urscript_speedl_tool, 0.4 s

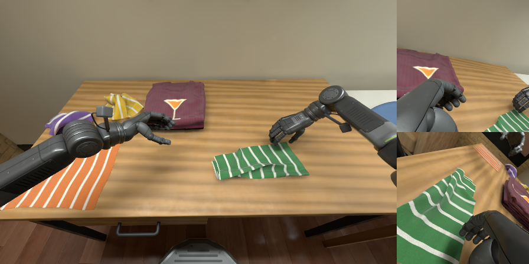R 348 531 399, 0 100 0, -99 0 -14, 53, tips 15 13 125, 21 80 125, 4 81 125, -13 81 122, -28 83 110. L -94 391 333, 85 52 -4, -5 0 -100, 59, tips 15 -10 125, 21 -84 126, 4 -84 125, -13 -84 122, -28 -87 109. Base. Head 0 46. Camera 1374, 0 76 65, 100 0 0

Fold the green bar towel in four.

speedl(in_tool([-0.002, 0.001, 0.026, -0.01, 0.00, -0.04]), a=5) # right
rq_move(114) # right
set_thumb([0.000, 0.000, 0.000]) # right
set_index([0.000, 0.000, 0.000]) # right
set_middle([0.000, 0.000, 0.000]) # right
set_ring([0.000, 0.000, 0.000]) # right
set_little([0.000, 0.000, 0.000]) # right
speedl(in_tool([-0.007, -0.005, -0.042, 0.10, 0.35, -0.05]), a=5) # left
rq_move(96) # left
set_thumb([0.000, 0.000, 0.000]) # left
set_index([0.000, 0.000, 0.000]) # left
set_middle([0.000, 0.000, 0.000]) # left
set_ring([0.000, 0.000, 0.000]) # left
set_little([0.000, 0.000, 0.000]) # left
set_base([0.000, 0.000, 0.000])
set_head([0.00, 0.00])
